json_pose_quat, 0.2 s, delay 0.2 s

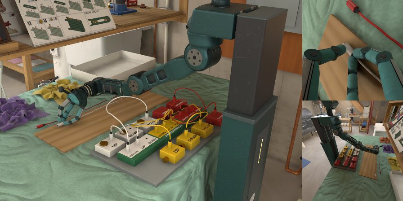R 641 189 817, 7 71 -70, -6 -70 -71, 12, tips 0 -23 153, 9 5 150, -9 5 150. Base. Camera -465 1075 1549, 53 -74 -42, -81 -59 2
{"arm": {"position": [0.641, 0.189, 0.817], "rotation": [0.386, -0.921, 0.043, -0.019], "gripper": 0.012, "thumb": [0.000, -0.023, 0.153], "index": [0.009, 0.005, 0.150], "middle": [-0.009, 0.005, 0.150]}, "base": [0.000, 0.000, 0.000]}

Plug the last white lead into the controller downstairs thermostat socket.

{"arm": {"position": [0.628, 0.172, 0.843], "rotation": [0.386, -0.922, -0.002, 0.000], "gripper": 0.000, "index": [-0.004, -0.002, 0.141], "middle": [0.002, 0.000, 0.143]}, "base": [0.000, 0.000, -0.001]}
